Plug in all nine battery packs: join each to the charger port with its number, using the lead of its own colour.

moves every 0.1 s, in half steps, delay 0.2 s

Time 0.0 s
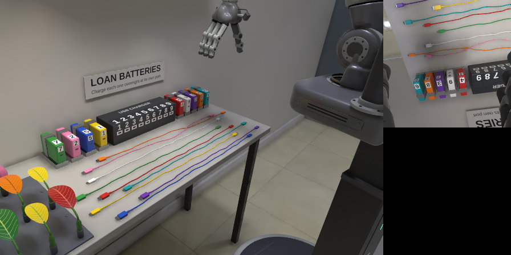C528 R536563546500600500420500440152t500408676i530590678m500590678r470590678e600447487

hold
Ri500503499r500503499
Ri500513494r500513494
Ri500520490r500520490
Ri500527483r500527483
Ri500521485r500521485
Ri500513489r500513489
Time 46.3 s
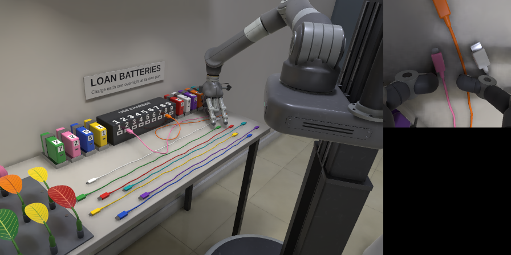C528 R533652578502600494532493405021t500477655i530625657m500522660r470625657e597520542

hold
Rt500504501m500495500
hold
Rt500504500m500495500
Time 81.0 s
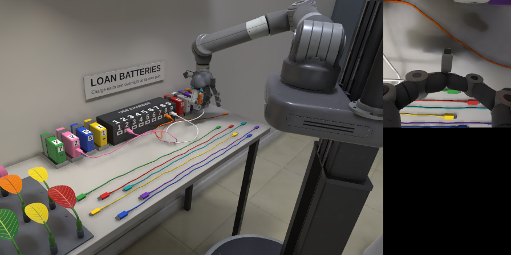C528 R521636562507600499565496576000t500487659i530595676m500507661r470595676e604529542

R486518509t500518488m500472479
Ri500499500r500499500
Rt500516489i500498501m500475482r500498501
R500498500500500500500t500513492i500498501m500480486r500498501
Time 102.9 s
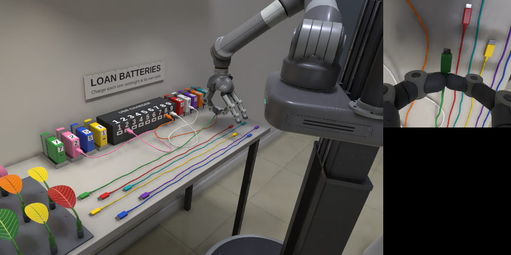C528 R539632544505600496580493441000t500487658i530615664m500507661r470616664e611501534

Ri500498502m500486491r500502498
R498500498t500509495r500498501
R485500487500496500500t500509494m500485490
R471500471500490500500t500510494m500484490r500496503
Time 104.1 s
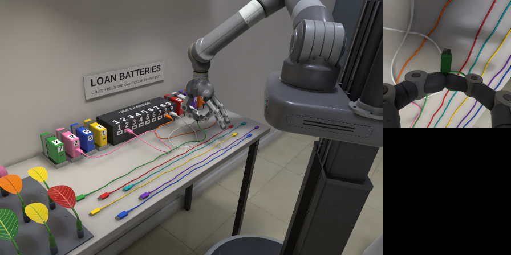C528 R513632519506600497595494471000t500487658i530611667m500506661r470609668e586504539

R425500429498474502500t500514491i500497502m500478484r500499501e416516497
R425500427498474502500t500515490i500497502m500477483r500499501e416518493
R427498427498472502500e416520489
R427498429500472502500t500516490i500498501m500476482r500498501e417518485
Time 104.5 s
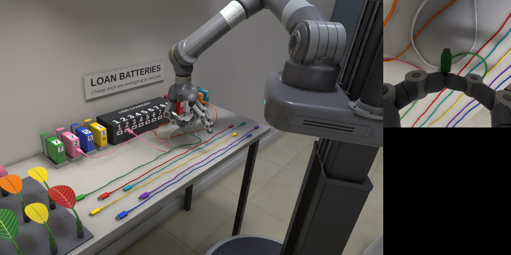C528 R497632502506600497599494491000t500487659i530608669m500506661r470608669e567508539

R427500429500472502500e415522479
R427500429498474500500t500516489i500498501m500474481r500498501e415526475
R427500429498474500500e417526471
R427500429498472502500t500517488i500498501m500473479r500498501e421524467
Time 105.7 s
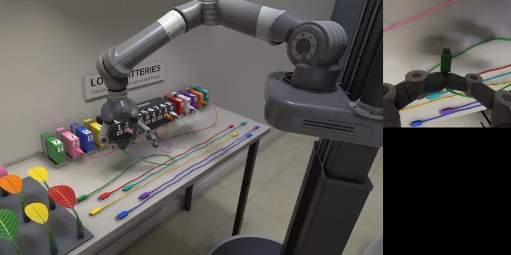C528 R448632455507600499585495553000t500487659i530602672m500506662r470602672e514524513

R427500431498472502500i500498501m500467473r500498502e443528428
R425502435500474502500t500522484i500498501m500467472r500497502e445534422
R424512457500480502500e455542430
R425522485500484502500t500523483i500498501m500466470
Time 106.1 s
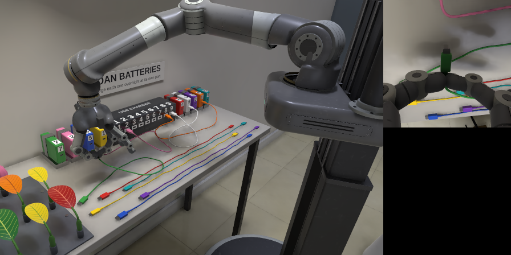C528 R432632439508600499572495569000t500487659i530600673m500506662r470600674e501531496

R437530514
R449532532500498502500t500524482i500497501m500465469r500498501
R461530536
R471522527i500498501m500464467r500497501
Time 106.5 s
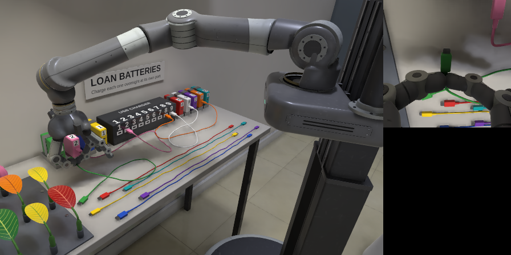C528 R418638440508600500566495575000t500487659i530598674m500506662r470598675e495540485

R485512517t500525481i500499501m500463467
hold
R500500502500500502500
hold
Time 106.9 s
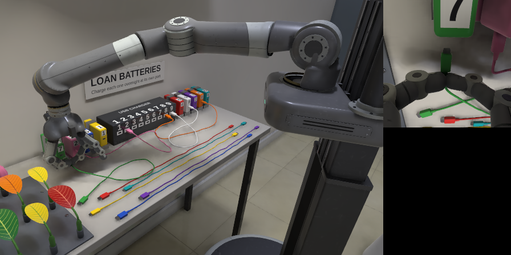C528 R414641444507600500567495574000t500488659i530596675m500506662r470595676e495543483

R498500502
R492500510i500499501m500463466r500499500
R485502519
R485502519
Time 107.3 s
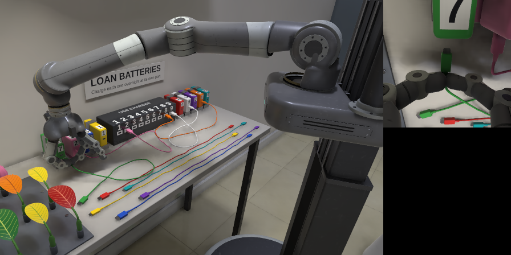C528 R413641445507600500567496575000t500488659i530596676m500507662r470595676e495543483

R488502510
R492500508
R492498508
R490498508500502502500
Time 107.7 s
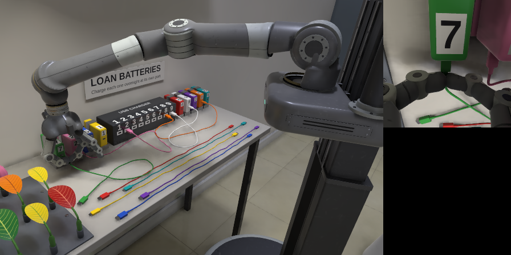C528 R410642447507600500566496575000t500488659i530595677m500507662r470594676e494545481

R490498510500504502500
R489496514500508500500
R487494521500508500500
R489494520502506500500
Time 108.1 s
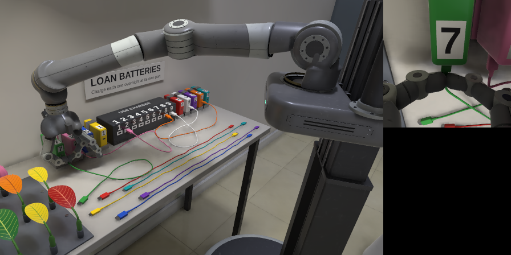C528 R409642448507600499569496573000t500488659i530595677m500507662r470594676e494545480

hold
R491496518502502502500
hold
hold
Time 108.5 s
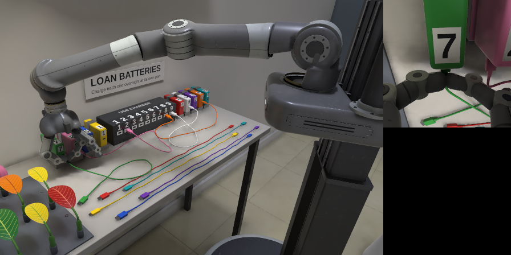C528 R409641448507600499570496571000t500488659i530595677m500507662r470594676e494545480

R491498518502506500500
R489496520502508500500
R487496521502506502500
hold
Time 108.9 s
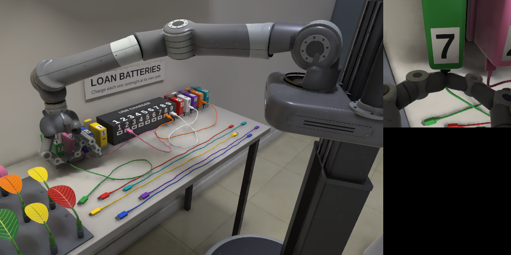C528 R409641448507600499572496570000t500488659i530595677m500507662r470594676e494545479

R487498523
R489498520
R493498516502500500500
R496498512500498500500
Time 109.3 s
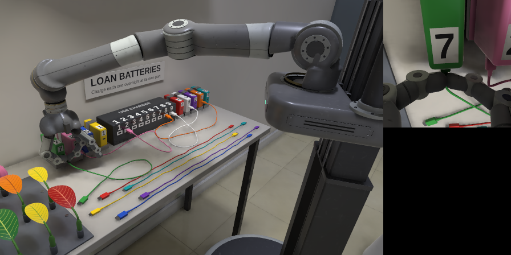C528 R409641448507600499572496569000t500488659i530595677m500507662r470594676e494545480

R500498508500496502500
R502498506
R502500504502498500500
hold
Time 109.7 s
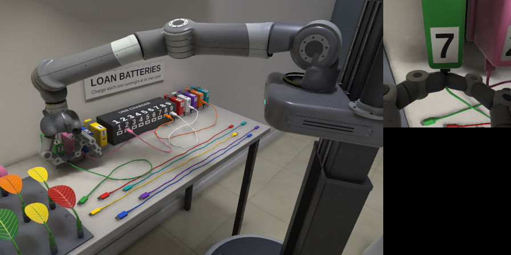C528 R409641449506600499570497571000t500488660i530595677m500507662r470594676e494544481

hold
R498500504t500522483i500502498m500466470r500503499
R496500506t500509491i500514492m500483484r500512494
R496500506500502500500t500494497i500520488m500506496r500522488
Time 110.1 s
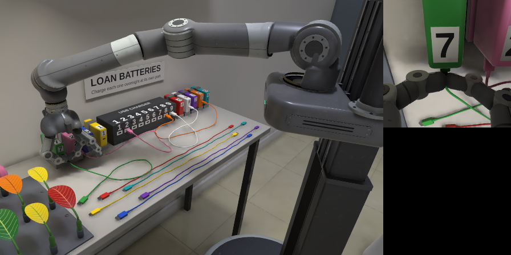C528 R409641449507600499569496572000t500488660i530595676m500507662r470595676e494544480

R498496506t500489499i500522486m500515498r500521487
R504478500t500488500i500513491m500517500r500516489
R512460492500502500500t500490501i500510492m500512502r500511491e507480522
R523448479500510500500t500496500i500509492m500504500e507466526
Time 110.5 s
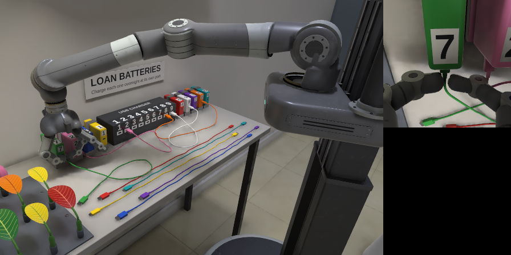C528 R409640449506600499570496571015t500479658i530618663m500518659r470618662e494543481

R531448471500522500500i500506495
R531466469502532500500t500501500i500502498m500499500
R529488469502540498500
R527498467500544498500
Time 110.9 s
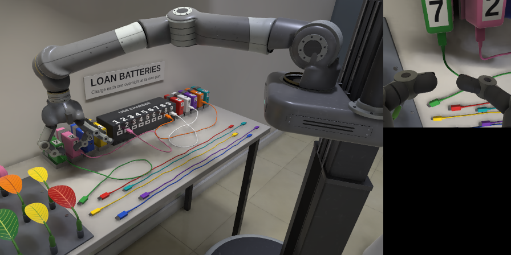C528 R415630443505600499580496560023t500475657i530625656m500522660r470623659e496534487

R527500469500544498500
R527500471502542498500
R525500469502542498500e500482496
R525500469502544500500e502482500
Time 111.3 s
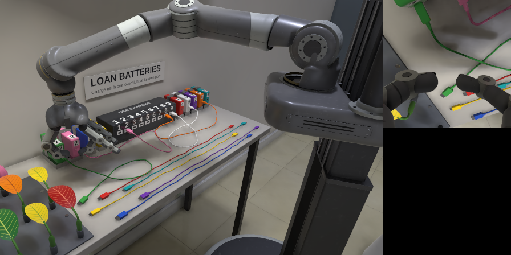C528 R421630436506600498595495530022t500476658i530624657m500522660r470623659e496528487

R525498469502544500500
R525498471502542498500
R525500469500542498500
R525500469500544498500
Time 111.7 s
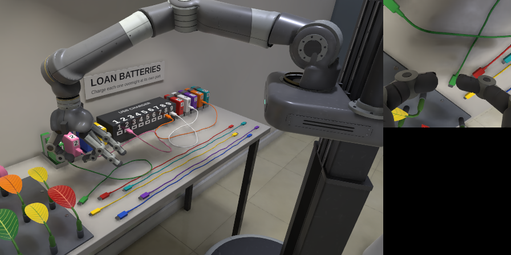C528 R426630430505600498600494496022t500476658i530624657m500522660r470623659e496524485

R525500471502544498500
R523506471502540498500
R521514473500536498500e496494488
R515526481500526498500e496508492
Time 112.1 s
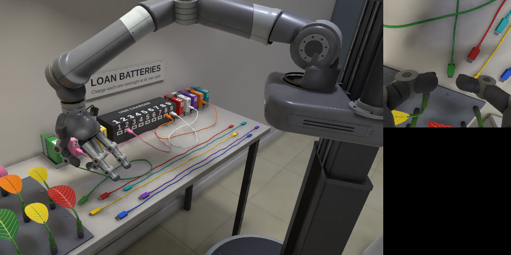C528 R432630423505600497593494464022t500476658i530624657m500521660r470623659e496518482

R510534492500514498500e494518492
R504524496
hold
hold
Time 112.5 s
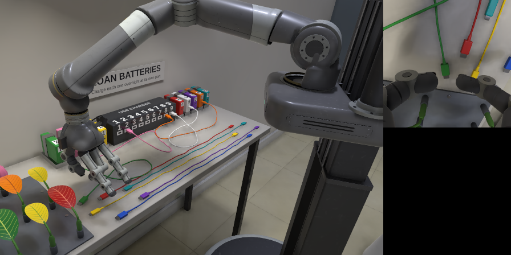C528 R434636420506600497587493452022t500476658i530624657m500522660r470623659e495520480

hold
R500514500
R500530498500502500500
R502544498
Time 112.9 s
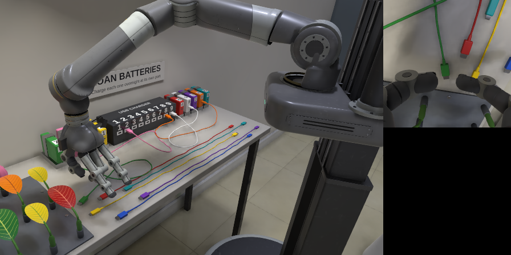C528 R434637420506600496587493452022t500476658i530624657m500521660r470623659e495521480

R502552498
R500550500500500502500
R500540500
R500530500
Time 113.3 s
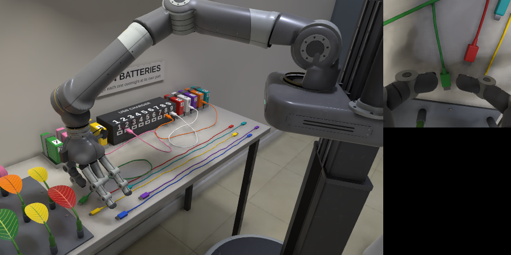C528 R434648420506600496587493451022t500476658i530624657m500521660r470623659e493527478

R500524500e500522502
R500512500
hold
hold
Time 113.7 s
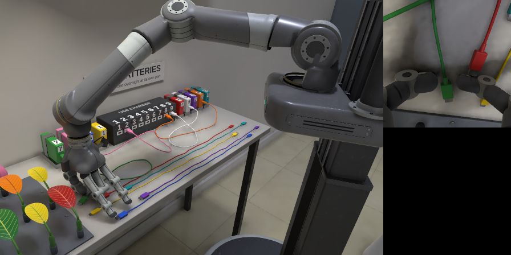C528 R434653420506600496587493451022t500476657i530624657m500521660r470623659e493531478

hold
Rt500503500m500496500r500502498
Rt500504500m500495500
Rt500504500m500495500
Rt500504500m500495500
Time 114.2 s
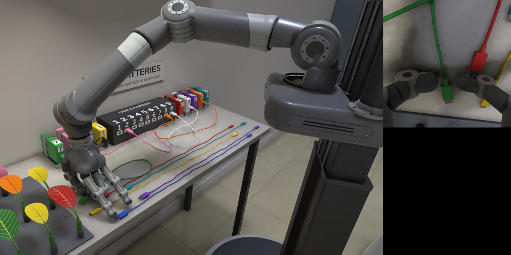C528 R434653420506600496587493451017t500478658i530624657m500519660r470622659e493531478

Rt500503500m500495500
Rt500503500m500495500
Rt500504500m500495500
Rt500504500m500495500
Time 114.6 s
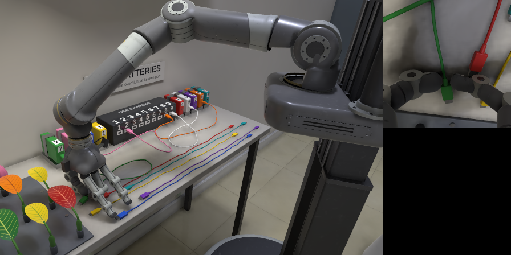C528 R434653420506600496587493451008t500482658i530624657m500513660r470622659e493531478

Rt500504500m500495500
Rt500504500m500495500
Rt500505500m500495500
Rt500503498i500499501m500494497r500502498
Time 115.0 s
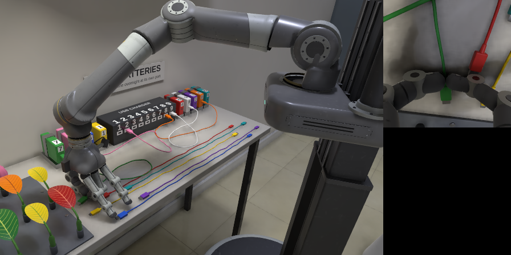C528 R434653420506600496587493451000t500485658i530624657m500508660r470622659e493531478

R500500500t500504497i500498502m500494496r500501499
R500488500m500493496r500500499
R500474500i500497503r500500499
R500456500t500505498i500496504m500492496r500500499
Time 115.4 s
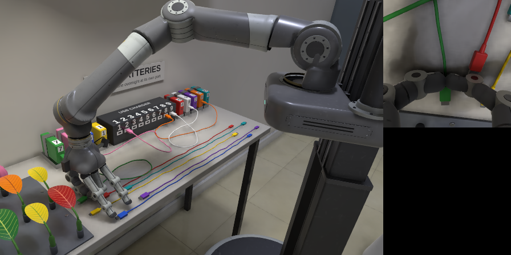C528 R434652420506600496587493451000t500487658i530623658m500507661r470620661e493530478

R500444500t500505497i500495504m500491495r500502498
R500438500t500506497i500495504r500503497
R500438502t500506496i500496503m500490494r500504497
R502448502
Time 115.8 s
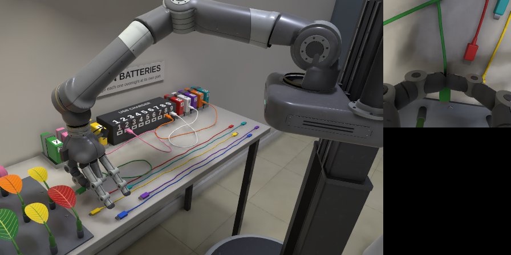C528 R434640420505600496587494451000t500487658i530618663m500507661r470615665e494522479

R500464500t500507496i500498502m500489493r500503497e506482508
R500482498
Rt500508495i500497502m500487492
Ri500500499r500495503
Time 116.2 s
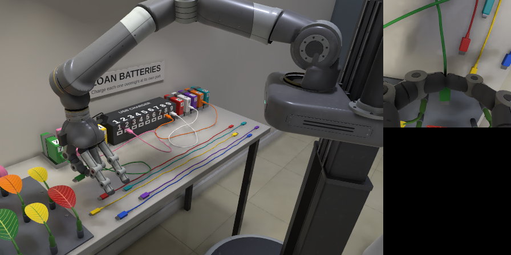C528 R434632420506600496587493451000t500487658i530616665m500507661r470618663e496517481

Rt500509495i500500499m500486491r500495504
R502500504500502500500t500509494i500498501m500485490r500495504
R511500518500508500500
R519500535500516500500t500510494i500497502m500484490
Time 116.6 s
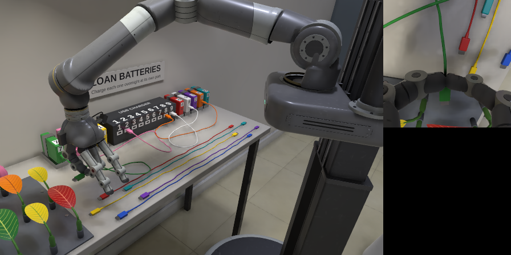C528 R434632420506600496587493451000t500487658i530614665m500507661r470613666e496517481

R530498559500528500500i500498502m500483489r500498501
R541498574500536498500t500511493m500482488
R547500584502538498500e540466559
R549500586502540498500t500512492i500498501m500481487r500499501
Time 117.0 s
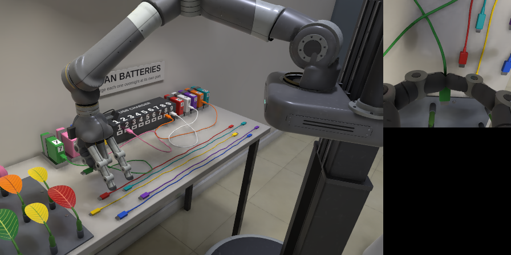C528 R441632432505600496575493435000t500487658i530611667m500507661r470610668e501511489

R551500588502542498500
R551500588502542498500t500513492i500498501m500480486r500498501
R551500590500542498500e550468548
R549500588500542498500t500514491i500498501m500478485r500498501e552472546
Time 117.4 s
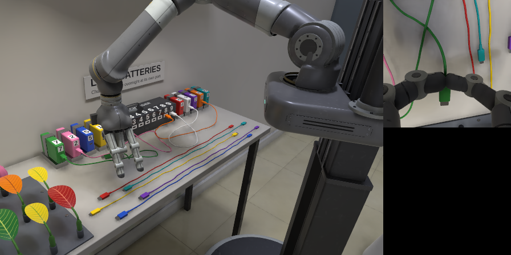C528 R452632451504600496551494414000t500487658i530609669m500507661r470609669e511502501

R549500590502542498500e552472540
R549500588502542498500t500515490i500498501m500477483r500498501
R549500588502542496500
R549500588500540496500t500516490i500498501m500475482r500498501
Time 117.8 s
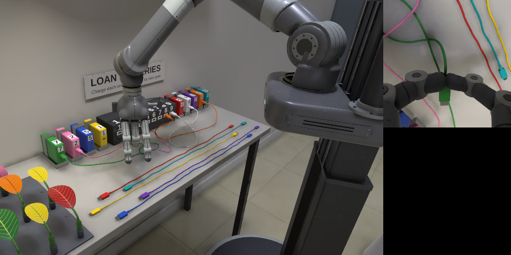C528 R463632471503600495521494402000t500487658i530607670m500507661r470607670e523495510

R549500590500540498500e553480532
R549500590502542498500t500517489i500498501m500474481r500499501e553482532
R549500588502542498500i500498501m500473480r500498501
R549502588500542498500
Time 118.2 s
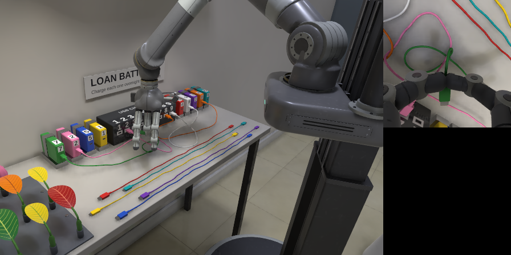C528 R472632488503600494493494400000t500487659i530605670m500507661r470606670e531491515

R549502588500542498500t500518487i500498501m500472478r500498501
R549500590500540498500e551494524
R547502588500540498500t500519487i500498501m500471477r500498501e551500524
R541508586500538498500e541506522
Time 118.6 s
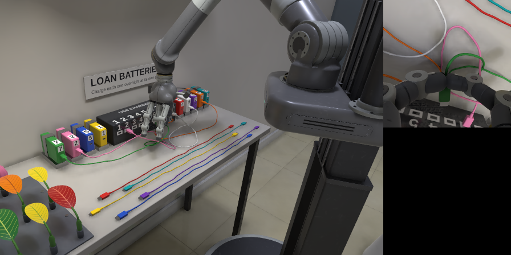C528 R484632510502600493458495410000t500487659i530603672m500507661r470603672e546487522

R521524575502530498500t500520486i500498502m500470476r500498501e519522521
R498538558502520498500m500469475r500498501e499538522
R485542539e487542517
R483532523500502500500t500521485i500498501m500468474r500498501e484534511
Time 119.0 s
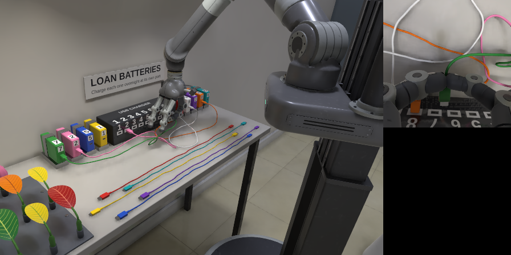C528 R490637527502600493438495422000t500488659i530602673m500507661r470601673e551492527

R490518508i500497501m500467473r500497502
Rt500520485i500496502m500468474r500496502
Rt500517488i500493503m500472479r500493504
Rt500514491i500492503m500477484r500491504
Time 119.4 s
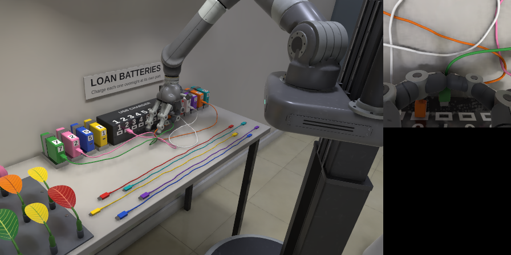C528 R487642530502600492437495423000t500488659i530598675m500507661r470598674e549497529

R498500500t500512492i500495502m500480486r500495502
R492498506496500504500i500499500r500499500
R486496511492500506500
R488496512t500514491i500502499m500478485r500502499
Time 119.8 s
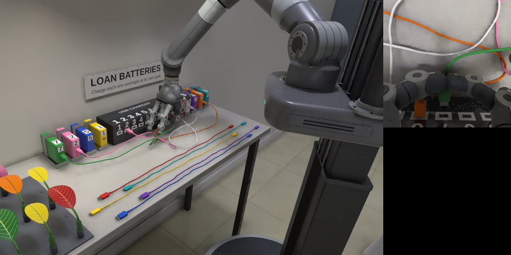C528 R486642530501600491437494423000t500488659i530592677m500507661r470591677e550498530

R490498508r500502499
R488500506
R490500506i500501500
R492500508
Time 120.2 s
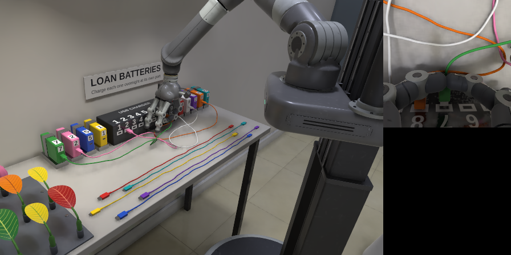C528 R484641532499599489437491423000t500488659i530593676m500507662r470594676e551500531

R490498508500496502500t500515490m500476483
R486498509500494502500t500517488m500473480r500501500
R484498511500492500500t500519486m500470476
R484498509t500521484m500467472
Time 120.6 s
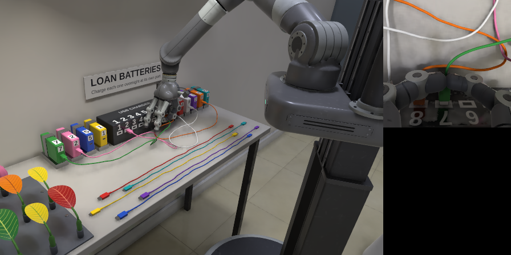C528 R483641533499599489439491421000t500488659i530594676m500507662r470594676e551501531

Rt500523482m500465469
Rt500524481m500464467
hold
R486498509
R482498511500496502500
R479498515500492502500
R477498515
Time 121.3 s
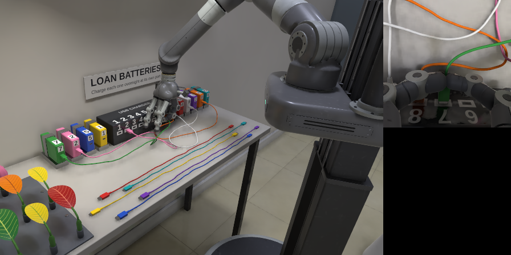C528 R483641533501599489441491420000t500488659i530594676m500507662r470595676e550502532

R478500513
hold
hold
R486500509500500504500
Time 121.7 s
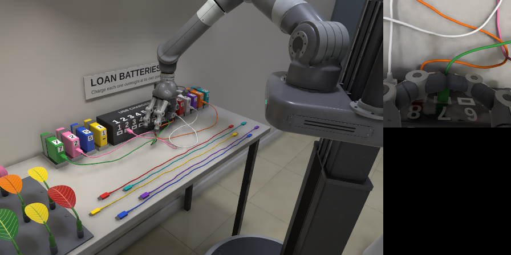C528 R482641534501599489443492418000t500488659i530594676m500507662r470595676e550503532

R492502502500502504500
R498502500500504502500
R500502498
R500500498
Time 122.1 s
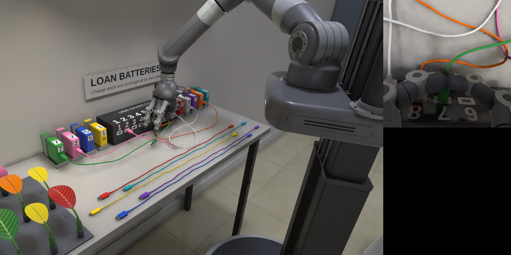C528 R482641534500599489441492420000t500488659i530594676m500507662r470595676e550501531

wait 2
R498500500t500522483i500503499m500467471r500502499
R496500500t500511491i500515492m500482485r500509496
R496500500500502502500t500498498i500522487m500503496r500517490
R498498500t500493500i500521486m500511499r500525483
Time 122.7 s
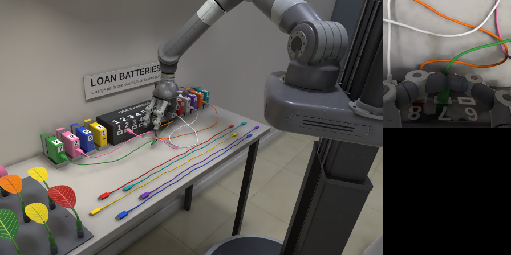C528 R482641534500599489441491420000t500488659i530596676m500507662r470596676e550501531

R504482496t500492500i500516489m500512500r500522484
R514462491498502500500t500492500i500510492m500509501r500515489
R536448491500510500500t500497499m500503500r500507494
R556448496500522500500r500501499e550438486
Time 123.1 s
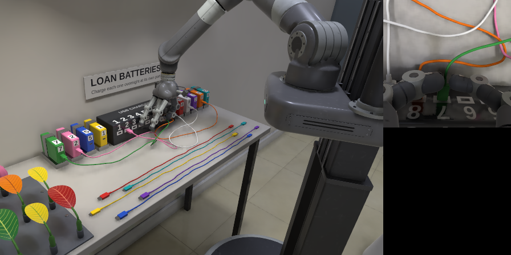C528 R482638533499599489440491420012t500481658i530621660m500516660r470622659e552497530

R572468505500536500500t500501500e554446488
R581490515500546500500e548456488
R585500519500552500500e542460486
R585500519502552500500e537462485
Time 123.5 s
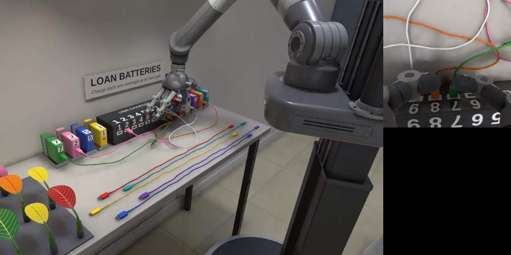C528 R495629533497599491425491435015t500480657i530624657m500518660r470625656e562485527

R585500519502550500500
R583500519502550500500
R583500521502550498500
R583500521502550498500
